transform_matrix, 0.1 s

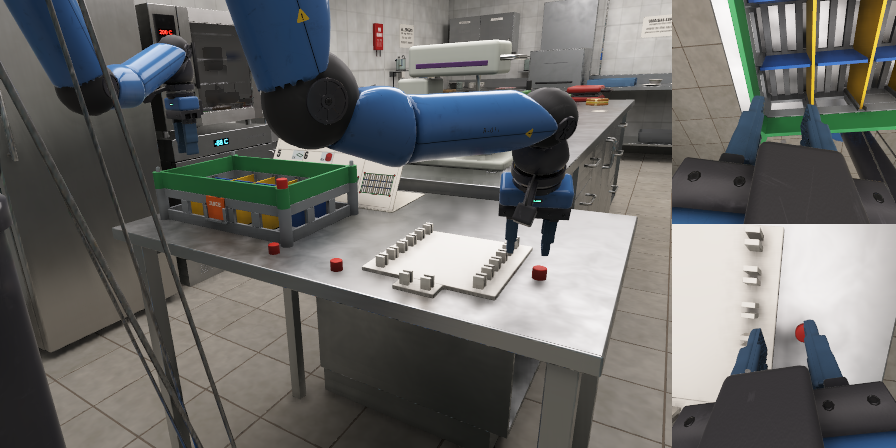R 504 -405 57, 39 11 -92, 26 -97 -1, 40. L 499 399 169, 0 -1 -100, -27 -96 1, 40. Base. Camera -229 -553 327, 78 55 -31, 57 -82 -5
right matrix: 0.884 0.262 0.386 0.504 0.237 -0.965 0.111 -0.405 0.402 -0.007 -0.916 0.057; gripper: 0.040
left matrix: 0.963 -0.269 -0.003 0.499 -0.269 -0.963 -0.007 0.399 -0.001 0.007 -1.000 0.169; gripper: 0.040
base: 0.000 0.000 0.000

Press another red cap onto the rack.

right matrix: 0.883 0.253 0.396 0.508 0.230 -0.968 0.105 -0.430 0.409 -0.002 -0.912 0.050
left matrix: 0.963 -0.269 -0.003 0.499 -0.269 -0.963 -0.006 0.399 -0.002 0.007 -1.000 0.169
